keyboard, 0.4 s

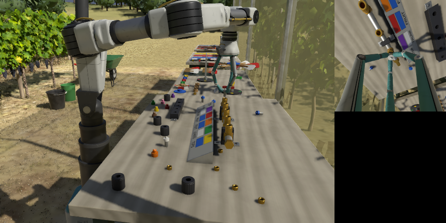R 246 266 1089, -1 100 0, -37 0 93, 14, tips 0 -11 199, 13 8 199, -12 7 199. Base. Camera 387, 0 31 95, 100 0 0

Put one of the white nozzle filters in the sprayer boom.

> f10 x14
